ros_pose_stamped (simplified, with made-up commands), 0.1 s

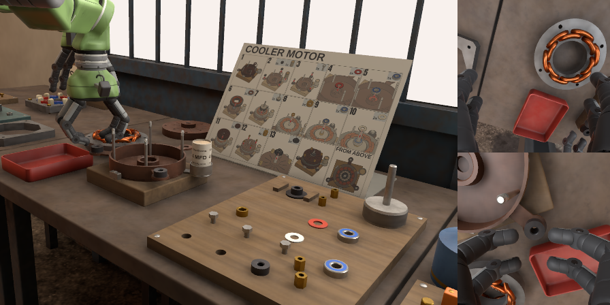R 457 228 49, 0 0 -100, -98 18 0, 30, tips 18 -23 131, 18 23 131, -18 22 131, -18 -23 131. L 526 406 126, 0 0 -100, 48 -88 0, 126, tips 18 74 147, 18 -74 147, -18 -74 147, -18 74 147. Base. Camera 62 -554 307, 67 68 -30, 72 -69 6
right_pose: {position: {x: 0.4570, y: 0.2277, z: 0.0494}, orientation: {x: -0.640, y: 0.768, z: -0.001, w: 0.001}}
right_gripper: {position: 0.0296}
right_thumb: {thumb_x: 0.0184, thumb_y: -0.0227, thumb_z: 0.1306}
right_index: {index_x: 0.0184, index_y: 0.0229, index_z: 0.1307}
right_middle: {middle_x: -0.0184, middle_y: 0.0225, middle_z: 0.1306}
right_ring: {ring_x: -0.0184, ring_y: -0.0225, ring_z: 0.1309}
left_pose: {position: {x: 0.5264, y: 0.4061, z: 0.1260}, orientation: {x: 0.969, y: 0.246, z: -0.001, w: 0.000}}
left_gripper: {position: 0.1261}
left_thumb: {thumb_x: 0.0184, thumb_y: 0.0740, thumb_z: 0.1466}
left_index: {index_x: 0.0184, index_y: -0.0741, index_z: 0.1465}
left_middle: {middle_x: -0.0184, middle_y: -0.0741, middle_z: 0.1465}
left_ring: {ring_x: -0.0184, ring_y: 0.0741, ring_z: 0.1465}
base: {forward: 0.0000, left: 0.0000, turn_left: 0.000}

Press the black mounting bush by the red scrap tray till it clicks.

right_pose: {position: {x: 0.4568, y: 0.2275, z: 0.0493}, orientation: {x: -0.640, y: 0.768, z: -0.001, w: 0.001}}
right_gripper: {position: 0.0198}
right_thumb: {thumb_x: 0.0184, thumb_y: -0.0177, thumb_z: 0.1306}
right_index: {index_x: 0.0184, index_y: 0.0179, index_z: 0.1307}
right_middle: {middle_x: -0.0184, middle_y: 0.0174, middle_z: 0.1306}
right_ring: {ring_x: -0.0184, ring_y: -0.0175, ring_z: 0.1309}
left_pose: {position: {x: 0.5264, y: 0.4059, z: 0.1261}, orientation: {x: 0.969, y: 0.246, z: 0.000, w: 0.000}}
